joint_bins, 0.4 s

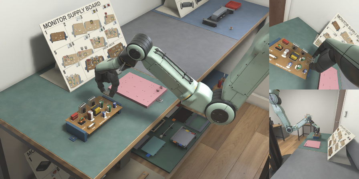R joints 13 12 114 -13 -91 17, 604 -149 99, -1 -1 -100, 83 -56 0, 12, tips 19 34 149, 21 76 150, 9 54 76, -13 52 67. Torso joints 634. Camera 479 887 876, 2 -81 -59, -100 -6 6

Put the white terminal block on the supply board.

126 125 118 127 141 132 0 128 128 128 128 128 128 128 128 128 128 128 128 128
